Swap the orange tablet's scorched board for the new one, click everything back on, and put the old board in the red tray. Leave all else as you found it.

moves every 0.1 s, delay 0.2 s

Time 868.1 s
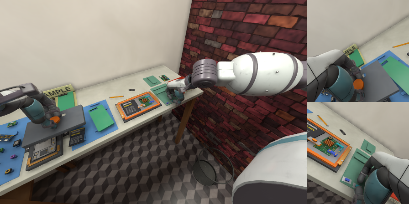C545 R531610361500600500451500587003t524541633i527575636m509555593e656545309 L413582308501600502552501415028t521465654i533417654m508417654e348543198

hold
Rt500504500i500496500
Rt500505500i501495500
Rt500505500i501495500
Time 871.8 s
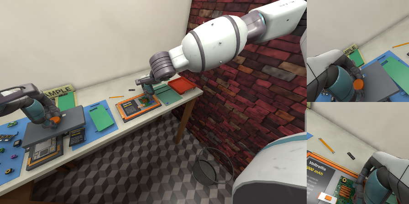C545 R494605366500600500459500591000t524546634i527568636m509555579e614507342 L413583308501600502552501415028t521465653i533417655m509417654e348543198

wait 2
R500505500t501509496i502492495m500501500
R500508500t501510495i502490494
R500511500
R500515500t501511495
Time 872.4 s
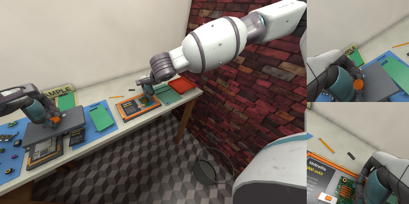C544 R494605366500600500459500591000t524546633i528567636m509556579e614508342 L413583308501600503552501415028t521465653i533417655m509417654e348543199

R501517500m500500499
R501518500
R500515500
R500511500
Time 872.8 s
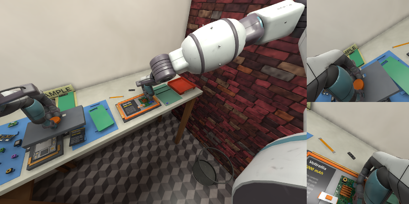C544 R494606367499600501459499591000t524546632i528568634m509556579e613509343 L413582308501600503552502415028t521465653i533417655m509417654e348543199

R500504500
R500499500
R500497500
R500496500
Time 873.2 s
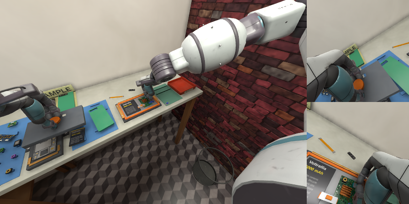C544 R494606366499600500459499591000t524546633i528568635m509556578e614508342 L413583308501600503552501415028t521465653i533417655m509417654e348543199

hold
R500497500
hold
hold
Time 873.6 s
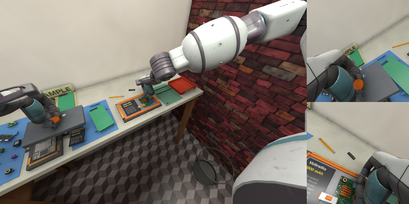C545 R494605366500600500459500591000t524547634i527568636m509556578e614507342 L413583308501600502552501415028t521465653i533417655m509417654e348543198

R500498500t501505497i501495497
R501499500t500500499i500500499
R502496499t500499500i500501500
R505493497
R512492494t500498500i500503500m500500502e516506492
R520491492t500495500i499506500m500499507
R531492488i499506500m500498509
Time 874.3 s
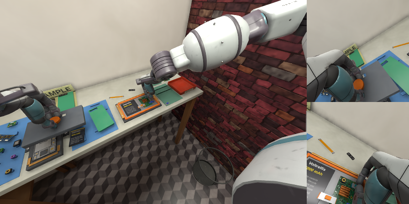C545 R496603365500600500459500591000t524546634i527568636m509556578e618508340 L413583308501600502552501415028t521465653i533417655m509417654e348543198

R538494484m500498509
R541500482m500500507
R540505483499499499500t501500500m500501505
R534509486
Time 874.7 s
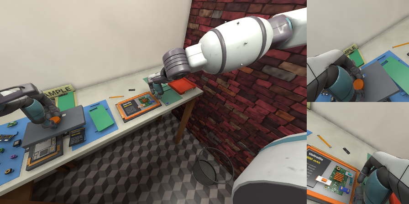C545 R507600360499600500459500591002t523542634i527575636m509554588e631514332 L413583308502600503552501415028t521465653i533417655m509417654e348543198

R526510489
R516509493
R508508497
R503504499
